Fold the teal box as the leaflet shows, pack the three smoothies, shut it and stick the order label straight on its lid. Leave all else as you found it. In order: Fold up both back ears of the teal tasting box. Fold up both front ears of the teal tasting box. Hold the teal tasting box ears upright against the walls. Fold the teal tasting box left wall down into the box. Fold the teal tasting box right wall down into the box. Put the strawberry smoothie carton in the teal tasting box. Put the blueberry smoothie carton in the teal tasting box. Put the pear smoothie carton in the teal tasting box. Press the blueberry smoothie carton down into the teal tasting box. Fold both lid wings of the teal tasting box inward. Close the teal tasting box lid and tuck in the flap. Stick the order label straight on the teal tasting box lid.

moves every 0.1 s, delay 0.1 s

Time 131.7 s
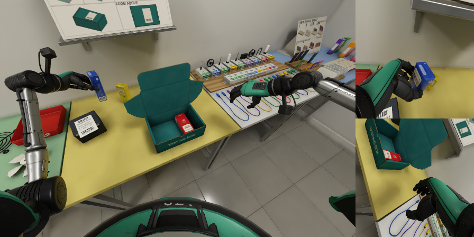C550 R569594351507595531412491547060t515510624i521585626m504584625r487584622l473587609e623548251 L400585369555572542562499422051t515485624i520419625m504419625r487426622l473423610e410592258 E500548

L544471442490520511500
L551482444489524514500
L557491446490527517500e473484491
L562498450490530520500e455466489
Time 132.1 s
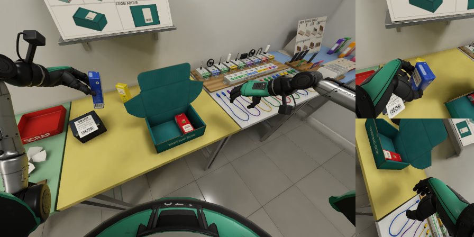C550 R569594351507595531412491547060t515510624i521585626m504584625r487584622l473587609e623548251 L416571346551583521543496410051t515485624i520419625m504419625r487426622l473423610e404590253 E500548

L565502453491532523500e449452498
L565506463493534525500e466452520
L564511474496536526500e492466541
L560513487499538527500e509475552
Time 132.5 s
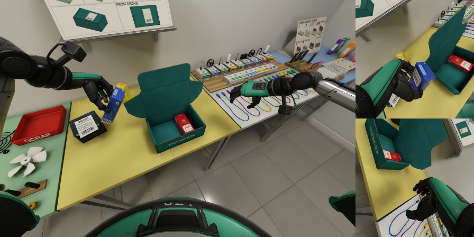C550 R569594351507595531412491547060t515510624i521585626m504584625r487584622l473587609e623548252 L440571326527596494506492400051t516485624i520419625m504419625r487426622l473423610e388575254 E500548

L555515496502539528500e518479553
L547520503506539527500t500486498m501505499e521483543
L542526505509539526500e523492533
L537530508513539523500
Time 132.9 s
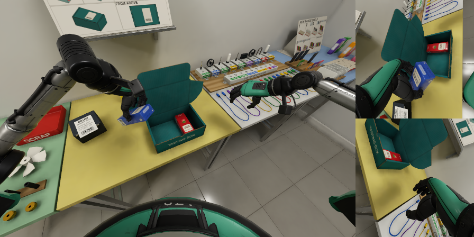C550 R569594351507595531412491547060t515510624i521585626m504584625r487584622l473587609e623548251 L464578321479597493455484412051t516485624i521419625m504419625r487426622l473423610e394566273 E500548

L534532511516540521500
L529534515518540519500
L525539517518538517500e503510495
L515544512513525511500
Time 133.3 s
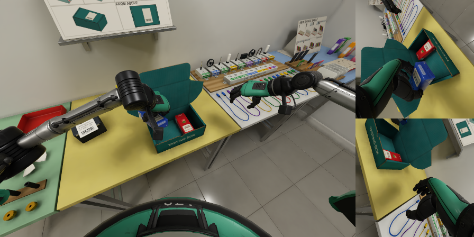C550 R569594351507595531412491547060t515510624i521585626m504584625r487584622l473587609e623548251 L477590327456585530421479443051t516485624i521419625m504419625r487426622l473423610e400567279 E500548

L506549506506512505500
L500549501
L499547500
L500542500
